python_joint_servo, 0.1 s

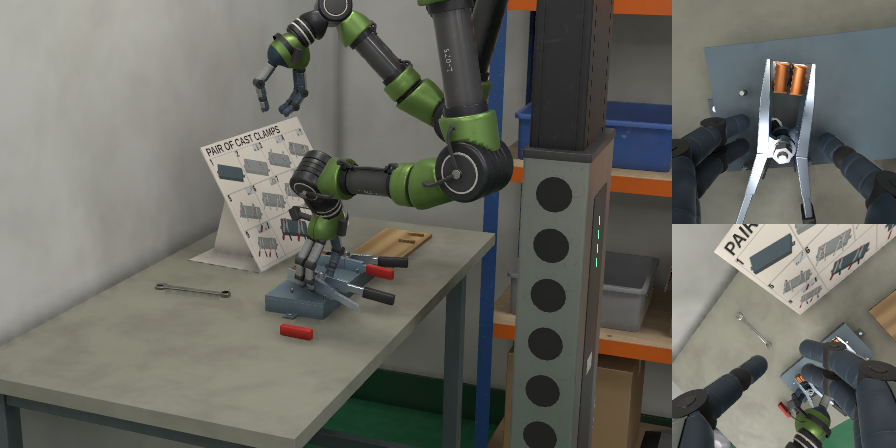R joints -15 6 131 22 -87 152, 507 -57 1168, 24 9 -97, -62 -75 -23, 27, tips 0 -23 146, 12 22 146, -12 21 146. L joints -14 -20 106 39 -77 84, 343 92 862, 16 0 -99, -18 -98 -3, 58, tips 0 38 146, 12 -37 146, -12 -37 146. Torso joints 772. Base. Camera -480 1904 1549, 38 -88 -28, -92 -40 0
right.servo_j([-0.269, 0.107, 2.280, 0.386, -1.516, 2.656])
right.gripper.move(0.027)
right.move_thumb(0.000, -0.023, 0.146)
right.move_index(0.012, 0.022, 0.146)
right.move_middle(-0.012, 0.021, 0.146)
left.servo_j([-0.244, -0.351, 1.845, 0.677, -1.348, 1.469])
left.gripper.move(0.058)
left.move_thumb(0.000, 0.038, 0.146)
left.move_index(0.012, -0.037, 0.146)
left.move_middle(-0.012, -0.037, 0.146)
torso.move(0.772)
base.move(0.000, 0.000, 0.000)

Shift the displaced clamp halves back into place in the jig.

right.move_index(0.012, 0.021, 0.146)
left.servo_j([-0.245, -0.350, 1.843, 0.677, -1.345, 1.469])
left.gripper.move(0.057)
left.move_thumb(0.000, 0.036, 0.146)
left.move_index(0.012, -0.035, 0.147)
left.move_middle(-0.012, -0.035, 0.147)
